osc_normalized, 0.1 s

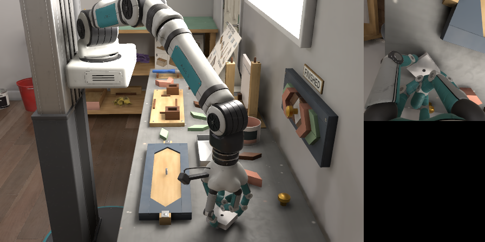R 434 -590 27, 0 0 -100, 61 79 0, 60, tips 0 -36 147, -21 7 88, 23 32 147, -22 32 147, 14 4 114. Base. Camera 325 -1373 622, 1 91 -41, 100 -2 0

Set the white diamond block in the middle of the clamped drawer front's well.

[-0.038, 0.052, 0.091, 0.000, 0.001, -0.007, 0.43, 0.000, 0.000, 0.000, 0.000, 0.000, 0.000, 0.000, 0.000, 0.000, 0.000, 0.000, 0.000, 0.000, 0.000, 0.000, 0.000, 0.000, 0.000]
